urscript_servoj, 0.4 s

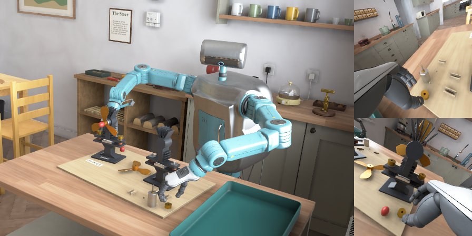R joints 114 60 -112 103 90 -36 28, 572 -232 70, -9 26 -96, 94 34 1, 37, tips 15 21 124, 21 73 125, 4 73 125. L joints 102 63 -98 73 115 -45 -4, 629 377 69, -7 -34 -94, -98 18 0, 37, tips 15 -21 125, 21 -73 125, 4 -73 125. Torso joints 199. Base. Camera 1312 1338 707, -55 -78 -29, -83 56 7
servoj([1.9822, 1.0522, -1.9503, 1.7955, 1.5765, -0.6356, 0.4906]) # right
rq_move(157) # right
set_thumb([0.015, 0.021, 0.124]) # right
set_index([0.021, 0.073, 0.125]) # right
set_middle([0.004, 0.073, 0.125]) # right
servoj([1.7769, 1.0944, -1.7022, 1.2713, 2.0063, -0.7920, -0.0756]) # left
rq_move(156) # left
set_thumb([0.015, -0.021, 0.125]) # left
set_index([0.021, -0.073, 0.125]) # left
set_middle([0.004, -0.073, 0.125]) # left
set_torso([0.199])
set_base([0.000, 0.000, 0.0000])

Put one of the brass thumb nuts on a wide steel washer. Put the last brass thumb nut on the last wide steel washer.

servoj([1.9077, 1.0272, -1.9711, 1.8001, 1.4673, -0.5616, 0.5707]) # right
rq_move(155) # right
set_thumb([0.015, 0.020, 0.124]) # right
servoj([1.6990, 1.0849, -1.7055, 1.3063, 1.9840, -0.6910, -0.0630]) # left
rq_move(155) # left
set_base([0.000, 0.000, -0.0001])
